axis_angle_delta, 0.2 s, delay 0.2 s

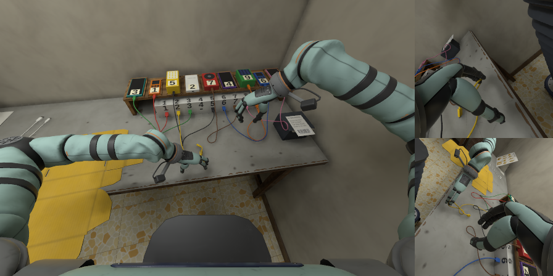R 429 -130 218, 0 0 -100, 17 99 0, 28, tips 13 19 104, 20 59 105, 5 60 105. L 338 50 44, 0 0 -100, -23 97 0, 75, tips 12 5 104, 20 -82 105, 5 -82 105. Base. Head 0 48. Camera 123 0 536, 59 0 -81, 0 -100 0

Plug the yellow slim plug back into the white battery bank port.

right position: 0.0 0.0 0.0; gripper: 2.8; thumb: 0.1 0.0 0.0; index: 0.0 0.0 0.0
left position: -0.1 -0.1 1.0; rotation: -0.50 0.85 0.18 0.1; gripper: 7.6; thumb: 0.0 -0.1 0.0; index: 0.0 -0.1 0.0; middle: 0.1 -0.2 0.0
base: 0.0 0.0 0.0
